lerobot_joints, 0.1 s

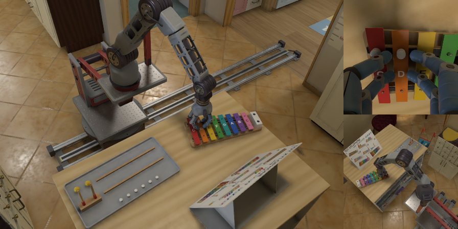R joints -15 29 110 0 40 -54, 806 139 56, 1 1 -100, 35 94 1, 27, tips 18 -21 146, 18 23 146, -18 17 146, -18 -17 146. Torso joints 333. Base. Camera 1509 -539 1204, -54 39 -75, 56 83 2
{"j1.pos": -15.5, "j2.pos": 28.9, "j3.pos": 110.2, "j4.pos": 0.3, "j5.pos": 40.4, "j6.pos": -54.3, "grip.pos": 22, "thumb_x.pos": 18.5, "thumb_y.pos": -21.0, "thumb_z.pos": 146.3, "index_x.pos": 18.4, "index_y.pos": 22.5, "index_z.pos": 146.5, "middle_x.pos": -18.4, "middle_y.pos": 17.1, "middle_z.pos": 146.3, "ring_x.pos": -18.4, "ring_y.pos": -17.4, "ring_z.pos": 146.0, "t1.pos": 333.1, "forward.pos": 0.0, "left.pos": 0.0, "turn_left.pos": 0.0}

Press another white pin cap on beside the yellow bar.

{"j1.pos": -15.5, "j2.pos": 28.8, "j3.pos": 110.2, "j4.pos": 0.3, "j5.pos": 40.4, "j6.pos": -54.3, "grip.pos": 20, "thumb_x.pos": 18.1, "thumb_y.pos": -20.7, "thumb_z.pos": 147.0, "index_x.pos": 18.4, "index_y.pos": 22.1, "index_z.pos": 147.1, "middle_x.pos": -18.4, "middle_y.pos": 19.8, "middle_z.pos": 146.6, "ring_x.pos": -18.4, "ring_y.pos": -19.4, "ring_z.pos": 146.1, "t1.pos": 333.1, "forward.pos": 0.0, "left.pos": 0.0, "turn_left.pos": 0.0}
